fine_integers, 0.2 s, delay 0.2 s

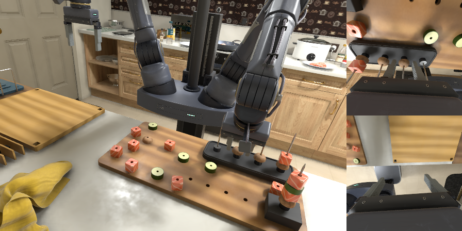R 331 -339 261, 0 0 -100, 0 -100 0, 110. L 435 267 72, -41 2 -91, -5 -100 0, 43. Base. Camera 976 228 421, -85 -26 -46, -34 94 9
33074,-33877,26148,31410,-9,-28,11000,43496,26697,7197,-30648,852,6508,4292,0,0,0

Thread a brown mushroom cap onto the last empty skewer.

33079,-33851,26152,31404,-9,-36,11000,45395,21599,8186,-30678,123,6562,4292,0,1,0
